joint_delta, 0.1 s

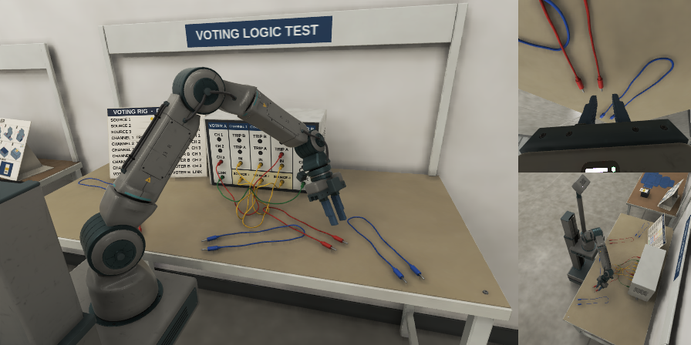R joints 37 34 -7 94 -32 52 100, 400 -460 65, -27 -41 -87, 84 -55 1, 27. Torso joints 454. Base. Camera -413 -493 544, 88 28 -39, 29 -96 -4

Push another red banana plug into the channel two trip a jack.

R500515491520492466514500 B500500500
